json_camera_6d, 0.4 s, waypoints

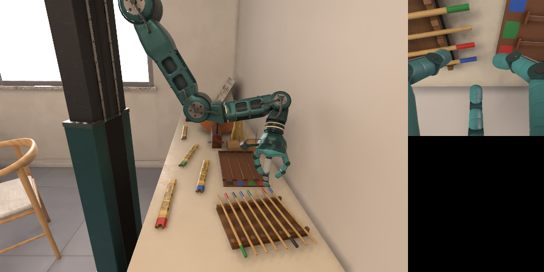R 221 133 736, 4 90 43, 42 -40 81, 55, tips 0 -44 153, 28 16 153, -28 16 153. Base. Camera 460, 1 -94 -35
{"arm": {"position": [0.221, 0.133, 0.736], "rotation": [-0.905, -0.154, 0.396, 0.424, -0.403, 0.811], "gripper": 0.055, "thumb": [0.000, -0.044, 0.153], "index": [0.028, 0.016, 0.153], "middle": [-0.028, 0.016, 0.153]}, "base": [0.000, 0.000, 0.000]}

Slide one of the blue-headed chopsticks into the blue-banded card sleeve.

{"arm": {"position": [0.235, 0.145, 0.702], "rotation": [-0.748, -0.224, 0.625, 0.656, -0.390, 0.646], "gripper": 0.026, "thumb": [0.000, -0.023, 0.153], "index": [0.017, 0.010, 0.153], "middle": [-0.018, 0.010, 0.153]}, "base": [0.000, 0.000, 0.000]}
